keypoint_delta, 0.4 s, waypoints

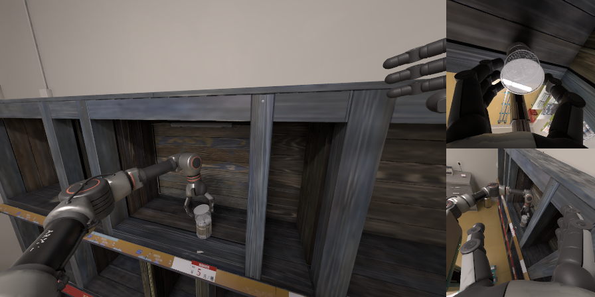R 228 -34 184, -74 29 60, 53 -29 80, 126, tips 0 -75 145, 23 74 147, 0 74 147, -23 74 147. L -102 430 599, 15 99 -1, 99 -15 -9, 73, tips 0 49 145, 23 -37 147, 0 -42 147, -23 -35 147. Base. Head 23 13. Camera 560, 0 23 97, 100 0 0

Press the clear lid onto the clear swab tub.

R500500500 L504500499i500500500m500501500r500500500 B500500500
